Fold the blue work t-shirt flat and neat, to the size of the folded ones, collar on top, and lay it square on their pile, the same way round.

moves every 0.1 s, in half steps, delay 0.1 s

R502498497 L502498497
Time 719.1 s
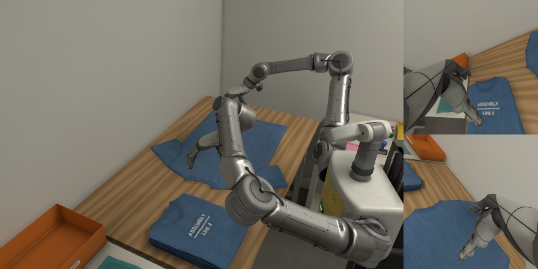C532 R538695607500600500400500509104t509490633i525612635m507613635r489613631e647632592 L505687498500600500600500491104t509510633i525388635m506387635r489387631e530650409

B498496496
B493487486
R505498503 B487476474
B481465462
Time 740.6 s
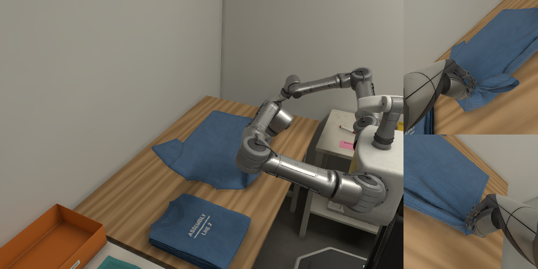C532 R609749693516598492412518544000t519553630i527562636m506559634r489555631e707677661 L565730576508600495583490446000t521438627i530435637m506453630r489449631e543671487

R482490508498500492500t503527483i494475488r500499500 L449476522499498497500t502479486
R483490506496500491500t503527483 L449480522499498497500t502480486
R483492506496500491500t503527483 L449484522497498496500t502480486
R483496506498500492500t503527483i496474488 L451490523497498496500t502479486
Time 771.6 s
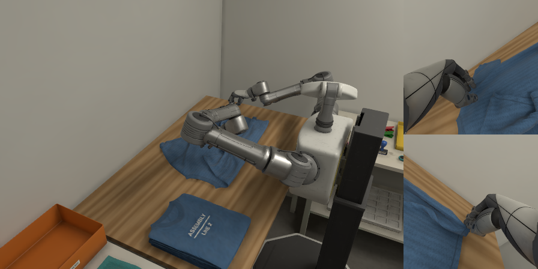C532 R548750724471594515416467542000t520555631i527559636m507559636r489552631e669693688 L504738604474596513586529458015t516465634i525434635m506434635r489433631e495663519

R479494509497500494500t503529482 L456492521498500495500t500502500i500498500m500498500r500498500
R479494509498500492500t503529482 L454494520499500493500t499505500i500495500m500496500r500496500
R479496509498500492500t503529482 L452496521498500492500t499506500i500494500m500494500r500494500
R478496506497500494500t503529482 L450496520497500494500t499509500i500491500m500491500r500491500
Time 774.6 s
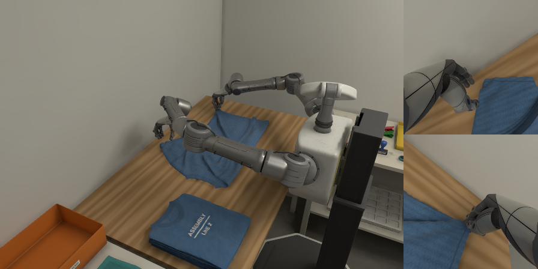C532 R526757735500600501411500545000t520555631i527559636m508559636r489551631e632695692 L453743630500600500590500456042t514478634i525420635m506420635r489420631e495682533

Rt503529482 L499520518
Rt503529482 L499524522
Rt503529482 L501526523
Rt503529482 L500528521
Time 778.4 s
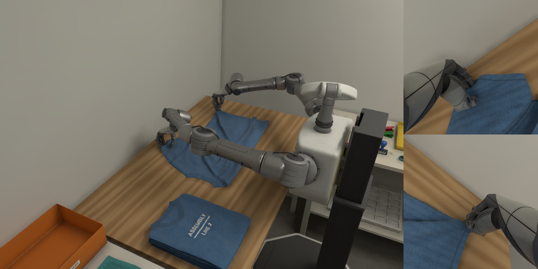C532 R526757735500600501411500545000t520555631i527559636m508559636r489551631e632695691 L452764641500600500590500456024t516465632i524426634m506424634r489425631e501696547

Rt503529482 L505502496t499494499i500505500m500504500r500503500
Rt503529482 L505502496t499496500i500504500r500503500
Rt503529482 L503504495t499496500i500504500m500503501r500503500
Rt503529482 L503504495t499496499i500504500m500504500r500504500
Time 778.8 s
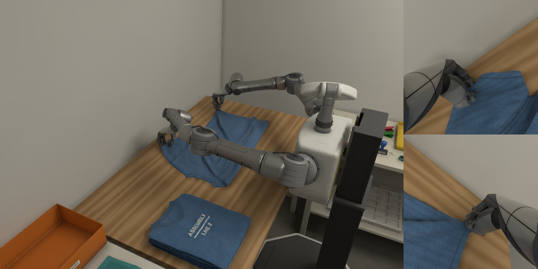C532 R526757735500600501411499545000t520555631i527559636m508559636r489551631e632695692 L453764641500600500590500456010t518457630i524432633m506428633r489428631e501695546

Rt503529482 L504504493t499496499i500504500m500504500r500504500
Rt503529482 L506506494t499496499i500504500m500504500r500504500
Rt503529482 Lt499496499
Rt503529482 Lt499496499i499503499m500502500r500503500
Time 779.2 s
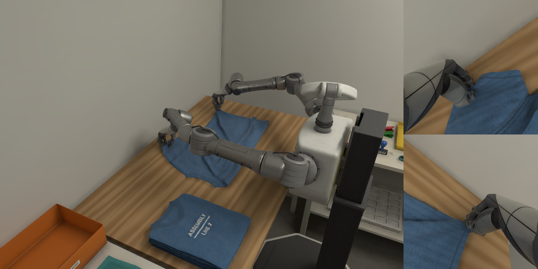C532 R526757735500600501411499545000t520555631i527559636m508559636r489551631e632695692 L453764640500600500590501456003t518454630i524436633m506433633r489433631e501695546

Rt503529482 L506506494t499495499i499504499m500502500
Rt503529482 L506504494t499495498m500502500
Rt503529482 Lt499495498m500502500r500501500
Rt503529482 L503506495t499494498i500505499m500502500r500502500
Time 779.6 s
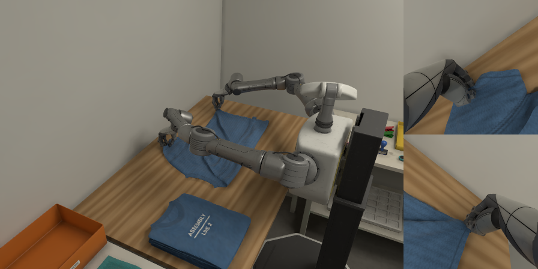C532 R526757735500600501411499545000t520555631i527559636m508559636r489551631e632695692 L454764640500600500590501456002t518453630i524436633m506435633r489435631e500695545

Rt503529482 L506504494t499494498
Rt503529482 Lt499494498m500502500
Rt503529482 Lt500494498i499506499m500503500
Rt503529482 L506506494t500493498r500501500
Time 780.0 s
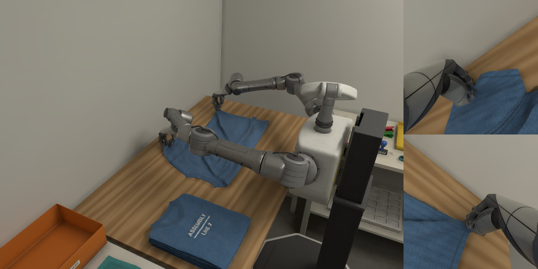C532 R526757735500600501411499545000t520555631i527559636m508559636r489551631e632695692 L454764640500600500590501456001t518453631i524436634m506435634r489437631e500695545

Rt503529482 L506504494t500493497
Rt503529482 Lt500492497i499507498m500503499r500502500
Rt503529482 L505506496t500492497
Rt503529482 Lt500492497
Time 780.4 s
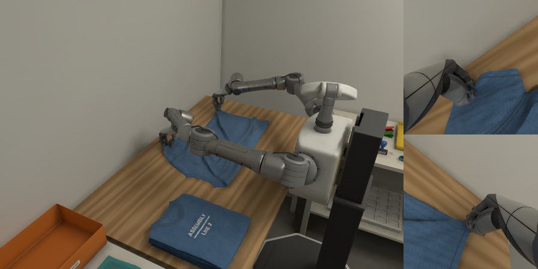C532 R526757735500600501411499545000t520555631i527559636m508559636r489551631e632695692 L455763640500600500590501456000t518453631i524437634m506437634r489438631e500694545

Rt503529482 Lt500491497
Rt503529482 L503504495t500491497
Rt503529482 Lt500491497m500503499
Rt503529482 Lt500491497i500508498r500501500
Rt503529482 Lt500491496
Rt503529482 L502506497t500491496m500504499
Rt503529482 Lt500490496i499508497r499501500
Rt503529482 Lt500490496
Rt503529482 Lt500490496r500501500
Rt503529482 Lt500490497
Rt503529482 Lt500490497
Rt503529482 L503502495t500490497
Rt503529482 L501496494t500490496
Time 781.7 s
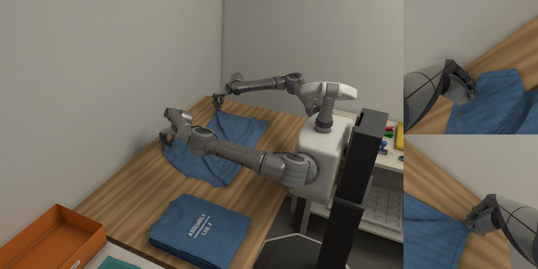C532 R526757735500600501411499545000t520555631i527559636m508559636r489551631e632695691 L455763640500600500590501456000t518453632i525437634m507437634r489441631e500694545

R499500497t503529482 L500492496t500490496i498509498m499504499r500501500
Rt503529482 L498486495t500490495i498509497
R502498497498500499500t503529482 L497484494t500489496
R502498497t503529482 L496482491500502500500t501488496i499509497m500504499r500501500
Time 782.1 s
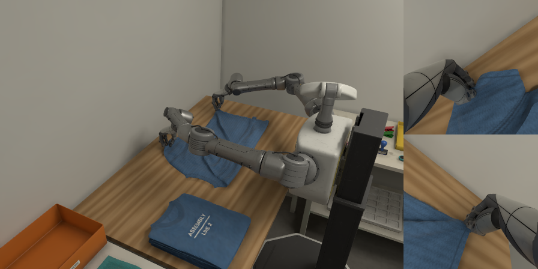C532 R526757735500600501411500545000t520555631i527559636m508559636r489551631e632696691 L454762639500600500590500456000t518453632i525437635m506438635r489441632e499694544

Rt503529482 L496484491t501488496
R499500497t503529482 L493488492t501488495i499510497m500505498
R501500498t503529482 L493492492t501488495r500501500
R502500497t503529482 L493492492t501488495
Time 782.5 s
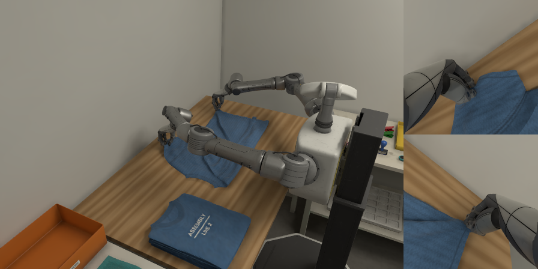C532 R526758735500600500411500545000t520555631i527559636m508559636r489551631e631696691 L453759638500600500589500455000t518453632i525437635m506438635r489442632e499692543

Rt503529482 L491492491t501487495i498510496
R502498497t503529482 L490494490t501487495m500505498
R501500498t503529482 L489494487t501487495
Rt503529482 L489494487t501487495
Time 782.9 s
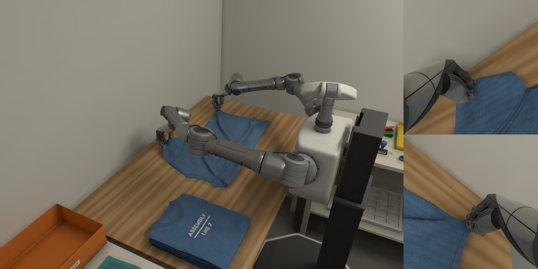C532 R526758735500600500411500545000t520555631i527559636m508559636r489551631e631696691 L451758637500600500589500455000t518453633i525438635m506438635r489443632e498692542

Rt503529482 L488496489t501487495
Rt503529482 L490496490t501487495
Rt503529482 L491496488t501487495
R501498498t503529482 L491498488t501487495
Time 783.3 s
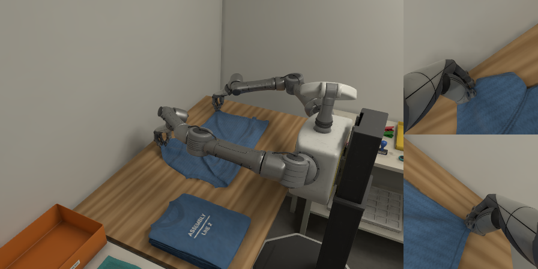C532 R526758735500600500411500545000t520555631i527559636m508559636r489551631e631696691 L448758635500600500589500455000t518453633i525437635m506438635r489443632e497692540

Rt503529482 L491498491t501487495
Rt503529482 L493498492t501487495i498511496
Rt503529482 L497498494t501487495
Rt503529482 Lt501487495
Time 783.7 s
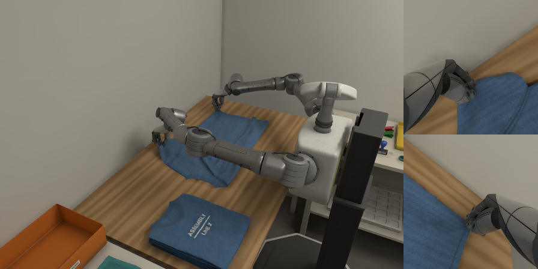C532 R526758735500600500411500545000t520555631i527559636m508559636r489551631e631696691 L446758633500600500589500455000t518453633i525437635m506438635r489443632e497692539

Rt503529482 Lt501487495
Rt503529482 Lt501487495
Rt503529482 Lt501487495
Rt503529482 Lt501487495
Rt503529482 L502496497t501487495
R503494495t503529482 L505490496t501487495
R505492496501500503500t503529482 L506482494t501487495r500501500
R505490496t503529482 L507478492501498503500t501487495
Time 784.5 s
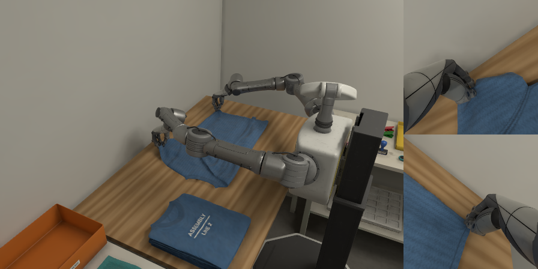C532 R526758735500600500411500545000t520555631i527559636m508559636r489551631e631696691 L446757633500600500589500455000t518453633i525437635m506438635r489443632e497692539

R505490496501500503500t503529482 L508476493t501487495
R505490496t503529482 L510476494501500503500t501487495
R507490495503500502500t503529482 L511476492t501487495m500506498
R507490495503500504500t503529482 L512476491503500502500t501487495
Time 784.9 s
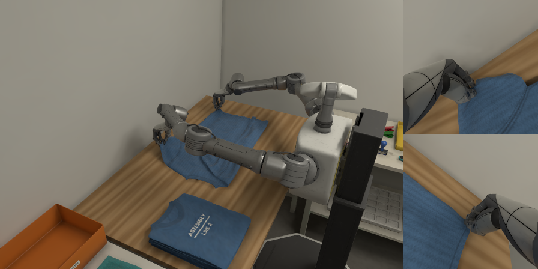C532 R527757735498600500411498545000t520555631i527559636m508559636r489551631e633695692 L448753632498600500590502456000t518453633i525437635m506438635r489444632e496688537

R506490494t503529482 L513474489t501487495
R507490492501500503500t503529482 L515472490501500503500t501487494
R508490493503500504500t503529482 L515474490501500503500t501487494
R510490494503500504500t503529482 L518474489501500503500t501487494
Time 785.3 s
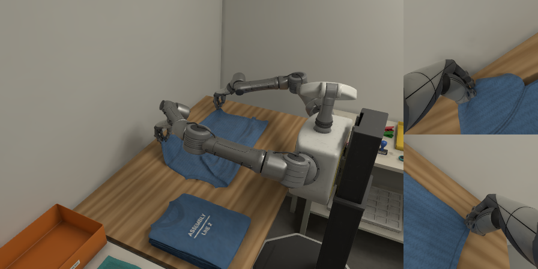C532 R528755734496600502411496545000t520555631i527559636m508559636r489551631e636695692 L450747631497600502590504456000t518453633i525437635m506439636r489444632e495684534

R508490493501500503500t503529482 L520472488501500503500t501487495
R508488493501500503500t503529482 L523472488501500503500t501486495
R510488494503500504500t503529482 L524474486501500503500t501486495
R511490492503500504500t503529482 L527472485t501486494
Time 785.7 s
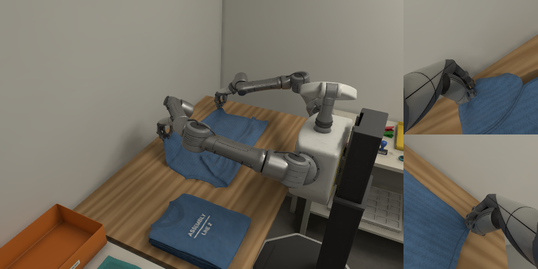C532 R530753733494600503411493545000t520555631i527559636m508559636r489551631e640694692 L454742629494600503589506456000t518453633i525438635m506439636r489444632e494679530

R512492491503500504500t503529482 L530470483502500501500t501487494
R512492491502500505500t503529482 L533474482503500502500t501487494
R512490491502500505500t503529482 L531476481503500504500t501487495
R512490491503500504500t503529482 L533478482t501486495
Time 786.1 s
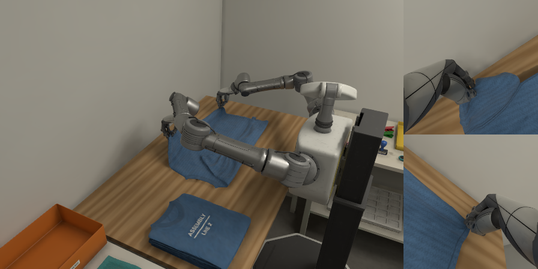C532 R532752732491599505411489545000t520555631i527559636m508559636r489551631e644693692 L460736626492600504589509456000t518453633i525438635m506439636r489444632e494674525

R516492493503500504500t503529482 L534478480501500503500t501486495
R517492491502500505500t503529482 L537480479503500504500t501486495
R517492491503500506500t503529482 L540478479502500505500t501487494
R518490489503500506500t503529482 L541480480502500505500t501487494
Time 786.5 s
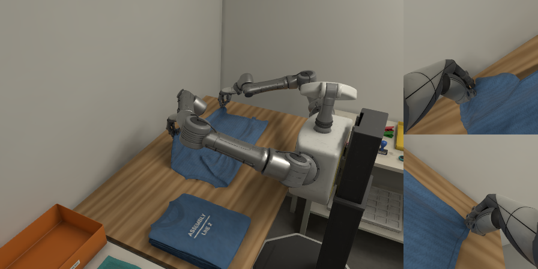C532 R535751731487599506412486544000t520555631i527559636m508559636r489551631e649692692 L467732622489599506589512456000t518453633i525437635m506439636r489444632e494669521

R518492489503500506500t503529482e517494498 L542482478502500505500t501487494i498512496
R518492489503500506500t503529482 L541484477502500505500t501486495
R516494488502500508500t503529482 L541486477503500504500t501486495
R518496489502500508500t503529482 L542490478503500504500t501486495
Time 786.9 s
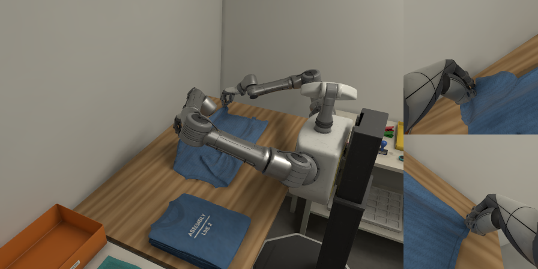C532 R538749729482598509412480544000t520555631i527559636m508559636r489551631e655691691 L476728618484598508588517456000t518454633i525438636m506439636r489444632e494664518

R518496489503498506500t503529482 L542494478502500505500t501486494m500506497
R517498491503500506500t503529482 L542498478502500505500t501486494r500501500
R515498490503500506500t503529482 L541500477502500505500t501486494
R515500490503500506500t503529482 L540504479502500505500t501486494
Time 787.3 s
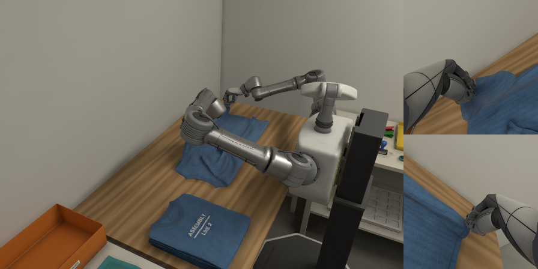C532 R541749728477597511414474543000t520555631i527559636m508559636r489551631e660691690 L485727614480598510587522457000t518453633i525437636m507439636r489444632e495660515

R515500490503500506500t503529482 L540506479502500505500t501486494
R517502491502500505500t503529482 L540510479502500505500t501486494
R515500490502500505500t503529482 L539510480503500504500t501486494
R512500491504500505500t503529482 L536510481503500504500t501486494
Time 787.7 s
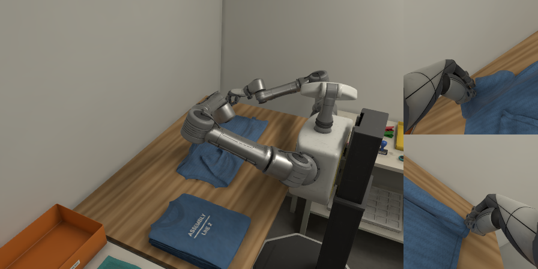C532 R544749726473595513415470543000t520555631i527559636m508559636r489551631e665692689 L493729610476596512586527457000t518453633i525437636m507439636r489445632e496659516

R512500491504500505500t503529482 L533510482502500505500t501486494
R514502492502500505500t503529482 L530512483502500505500t501486494
R511502492t503529482 L530512483503500504500t501486494
R511502492503498504500t503529482 L528512483503500504500t501486495
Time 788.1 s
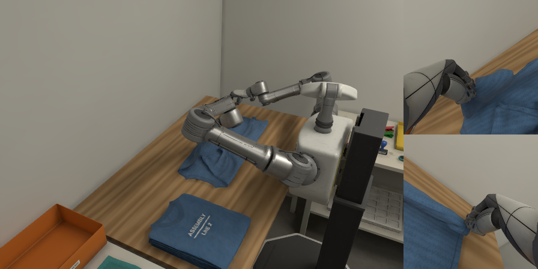C532 R547750725469594516416466542000t520555631i527559636m508559636r489551631e669693688 L500731606473595513585531457000t518453633i525437636m507439636r489445632e496659517

R511502492503498504500t503529482 L525514484t501486495
R511504492503500504500t503529482 L523516488501498503500t501486494
R508502493503500504500t503529482 L522518489501498503500t501486494
R508504493501500503500t503529482 L520518488501500503500t501486494
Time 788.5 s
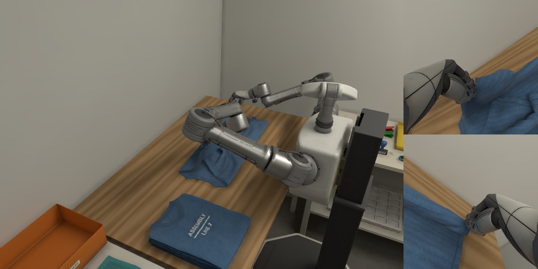C532 R549750724467593517417463541000t520555631i527559636m508559636r489551631e672694687 L506735603470594515585533458000t518453633i525437636m507439636r489445632e496660520

R508502493501500503500t503529482 L519516487503500504500t501486494
R507502495503500504500t503529482 L519516487t501486494
R507502495t503529482 L517514491501500503500t501486494
R507504495501500503500t503529482 L514514492t501486494
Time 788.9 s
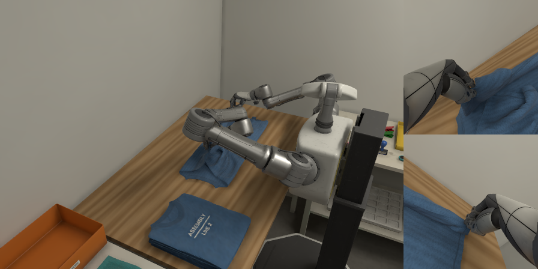C532 R550752723465592518418460541000t520555631i527559636m508559636r489551631e674696687 L510739601468594516584535459000t518453633i525437636m507439636r489445632e497662524

R507502495t503529482 L512512491501500503500t501486494
Rt503529482 L508506493t501486494
Rt503529482 L504502497t501486494
Rt503529482 Lt501486494
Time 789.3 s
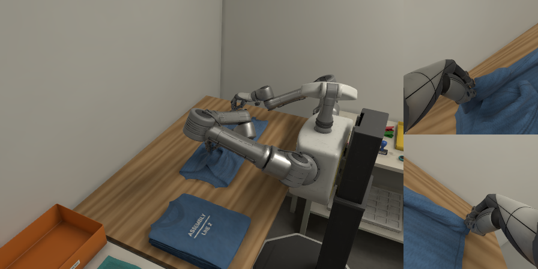C532 R552752723464591518418459541000t520555631i527559636m508559636r489551631e675697686 L512741600467593516583537459000t518453633i525437636m507439636r489445632e497664526

Rt503529482 Lt501486494
Rt503529482 Lt501486494
Rt503529482 Lt501486494
R502498497t503529482 L502500497t501486494
R504500497t503529482 L506504494502500501500t501486494
R505502496501500503500t503529482 L509510491t501486494
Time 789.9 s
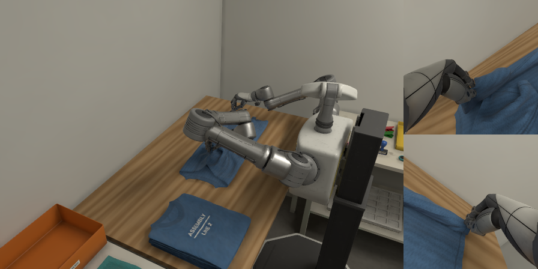C532 R552753722464591518418459541000t520555631i527559636m508559636r489551631e675697686 L512742600467593516583537459000t518453633i525437636m507439636r489445632e497664526

R507504495t503529482 L509512491501500503500t501486494
R507504495t503529482 L512514491501500503500t501486494
R508506493502500501500t503529482 L514516492501502503500t501486494
R508506493t503529482 L515516490503500504500t501486494
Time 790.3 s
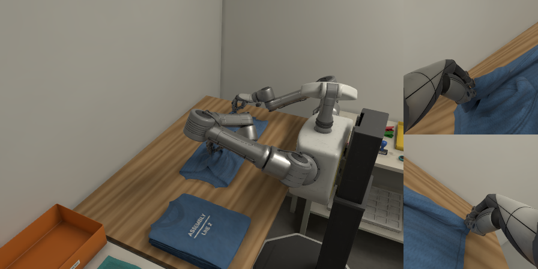C532 R553754722463591518419458541000t520555631i527559636m508559636r489551631e677699686 L514744599465592517583539459000t518453633i525437636m507439636r489445632e497666529

R510506494t503529482 L515516490t501486494
R510508494t503529482 L517518491t501486494
R509506491t503529482 L517520491501500503500t501486494e505506524
R509508491t503529482 L515518490t501486494e512498527
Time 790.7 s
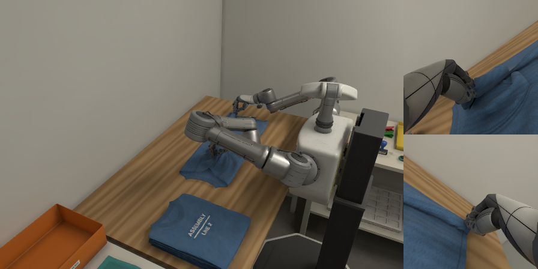C532 R555756721462591519419458540000t520555631i527559636m508559636r489551631e678700685 L517748598464591518582540459000t518453633i525437636m507439636r489445632e498669532

R510506494t503529482 L515516490t501486494e513496526
R510506494t503529482 L514516492t501486494e512498523
R508506493t503529482 L512514491t501486494e514496524
R507506495t503529482 L511512492t501486494e513496521
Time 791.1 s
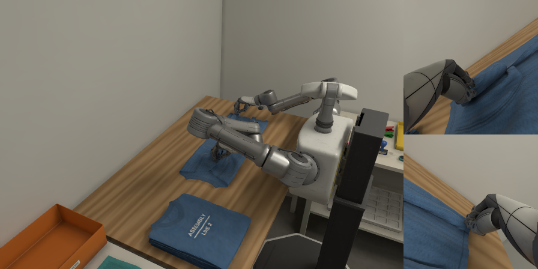C532 R556758720462591519419458541000t520555631i527559636m508559636r489551631e680701685 L520753596463591519581542460000t518453633i525437636m507439636r489445632e500669538

R505502496t503529482 L508510493t501486494e513494519
R505500496t503529482 L506506494502500501500t501486494e510496515
Rt503529482 Lt501486494
R502500497502500501500t503529482 Lt501486494
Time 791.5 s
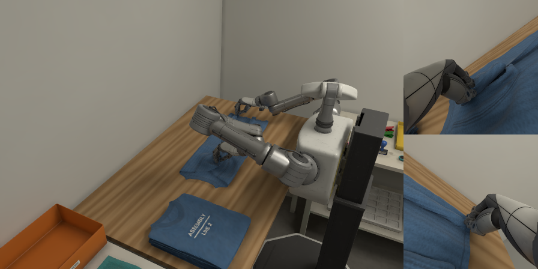C532 R557759720462591519419458541000t520555631i527559636m508559636r489551631e681702684 L522755595462591519581542460000t518453633i525437636m507439636r489445632e503667542

Rt503529482 L501498498t501486494
Rt503529482 Lt501486494
Rt503529482 Lt501486494
Rt503529482 Lt501486494
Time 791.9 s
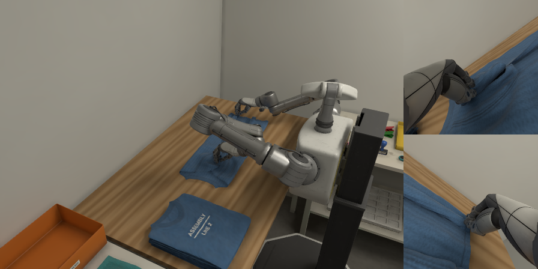C532 R558759720462590519419457540000t520555631i527559636m508559636r489551631e681703684 L522755595462591519581542460000t518453633i525437636m507439636r489445632e503667542

Rt503529482 Lt501486494
Rt503529482 Lt501486494
Rt503529482 Lt501486494e508490507
Rt503525485i493478489m497487493r499501500 Lt501488496i499511496r500499500
R501496498498500499500t500511494i496487494m498492496r499504500 L502498497498500499500t500495498i499508497m499504498r500497500
Rt498493502i497496498m499499498r500508500 Lt499504501i500503499m500501499r500494500
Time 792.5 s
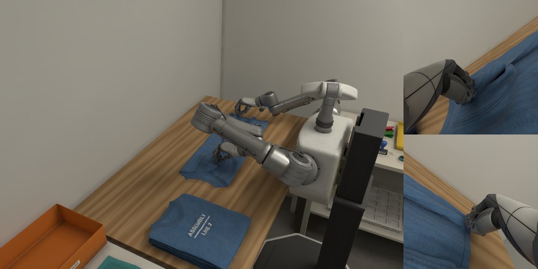C532 R558759720462590519419457540000t520555631i528558636m506559636r489552631e681703684 L522755595463591519581542460000t518453633i525437636m507439636r489444632e504666543

R502496497t497484504i497502500m501503500r500509500 Lt499507502i500501500m500500499
R504498497499500497500t497484504m500502499 L501498498498500499500t499508501i500499500m500498500r500495500
R504498497t497482504i499502500m500504500r500505500 Lt499507501
R502496497499500497500t499492501i499502500 L504498497499500497500i500498500m500497501r500497500
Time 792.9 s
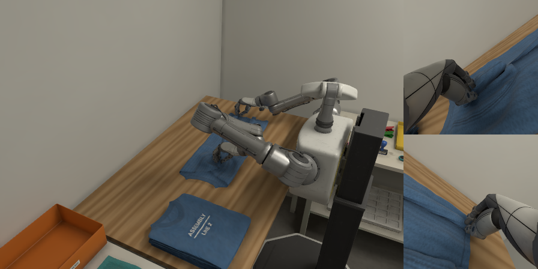C532 R558759720463591518418459541003t517541634i525560636m506561635r488561631e681701684 L522755595463591518582541459007t517461634i525438636m506438635r489438631e504666543

R502496497499500497500i499504500m500503500r500503500 Lt500501500i500498500m500498500
R502496497497500496500t500501499 L502498497499502497500t500501500i500497500m500497500r500497500
R504496497497500496500t500499500i500504500m500503500r500504500 L504498497497502496500t500502500i500497500r500497500
R504496497498500495500t500499500r500503500 L505496496498500495500m500498500
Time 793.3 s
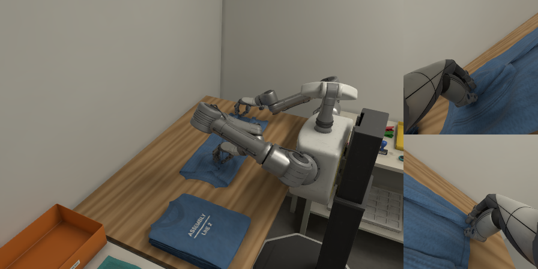C532 R558759719465592517417462541012t516536634i524564636m506564635r488564631e680699685 L523755595465592517582539458013t516464635i525435636m506435635r489435631e504665542

R505496496497500494500t499496500i500505500m500505500r500505500 L505496496498500495500t499504500i500496500m500496500r500496500
R506494494497500494500t500498500i500502500m500502500r500502500 L505496496497500494500t500502500i500498500m500498500r500498500
R506494494496500491500t499495500i500505500m500505500r500504500 L506496494497500494500t499504500i500495500m500495500r500495500
R507494495496500491500t500498500i500501500m500502500r500501500 L507496495498500492500t500501500i500499500m500498500r500499500
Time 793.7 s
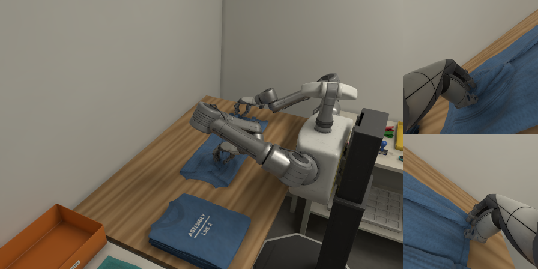C532 R559759719470594514416466542019t516533635i525568636m506568635r488569631e679695685 L524755594469594515584534458020t516467635i525432636m506432635r489431631e503664540

R507496495496500491500t499496500i500504500m500505500r500504500 L508498493496500491500t499504500i500496500m500496500r500496500
R508496493496500491500t499496500i500504500m500504500r500505500 L508498493495500493500t499504499i500496500m500496500r500496500
R508496493496500491500r500504500 L511496492495500493500
R511496492498500492500 L514496492496500491500
